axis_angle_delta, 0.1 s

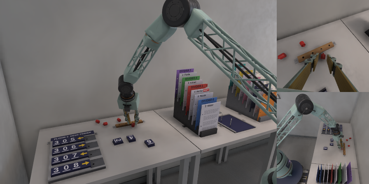R 910 83 52, 29 -34 -90, -76 -65 0, 39. Base. Camera -17 749 639, 75 -58 -31, -61 -79 0

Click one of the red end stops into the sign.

position: 0.0 0.0 0.0; gripper: 3.3
